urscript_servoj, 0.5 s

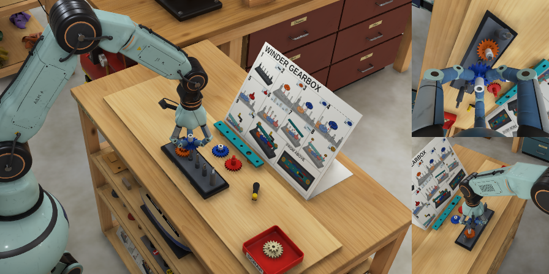R joints 18 24 102 4 47 -14, 453 -153 103, 0 0 -100, 99 -12 -1, 24, tips 0 -21 132, 17 9 131, -18 9 132. Torso joints 279. Base. Camera -289 -1022 1222, 49 53 -69, 75 -66 2
servoj([0.3211, 0.4167, 1.7861, 0.0621, 0.8188, -0.2388])
rq_move(212)
set_thumb([0.000, -0.021, 0.132])
set_index([0.017, 0.009, 0.131])
set_middle([-0.018, 0.009, 0.132])
set_torso([0.279])
set_base([0.000, 0.000, 0.0000])

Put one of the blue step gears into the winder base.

servoj([0.3206, 0.4553, 1.8008, 0.0648, 0.7664, -0.2655])
rq_move(238)
set_thumb([0.000, -0.018, 0.130])
set_index([0.013, 0.007, 0.129])
set_middle([-0.013, 0.006, 0.129])
